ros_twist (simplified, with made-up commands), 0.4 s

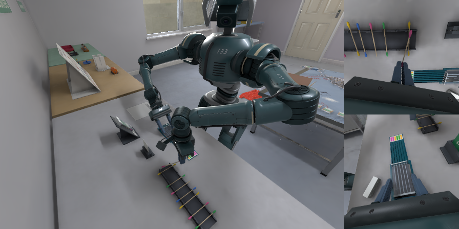R 407 13 24, -2 71 -70, 100 2 0, 51. L 481 231 53, 0 -1 -100, -25 -97 0, 4. Base. Camera 718 544 558, -44 -68 -58, -83 56 -4

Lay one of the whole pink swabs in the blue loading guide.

right_twist: {linear: {x: 0.000, y: 0.000, z: 0.000}, angular: {x: 0.00, y: 0.00, z: 0.00}}
right_gripper: {position: 0.043}
left_twist: {linear: {x: -0.090, y: -0.057, z: -0.004}, angular: {x: -0.01, y: 0.00, z: -1.23}}
left_gripper: {position: 0.006}
cmd_vel: {linear: {x: 0.000, y: 0.000}, angular: {z: 0.000}}
